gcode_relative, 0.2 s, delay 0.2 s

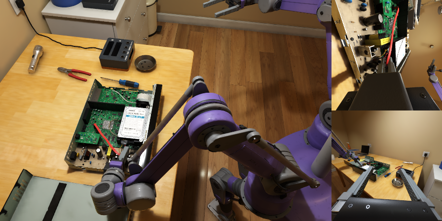R 554 -101 296, 16 98 -7, 98 -17 -7, 80. L 313 487 60, 64 -59 -50, 37 -34 87, 6. Camera -110 615 897, 47 -34 -81, -58 -81 1

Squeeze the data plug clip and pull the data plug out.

T2 G91 G1 X0.0 Y0.0 Z0.0 A0.0 B0.0 C0.0 S17.7
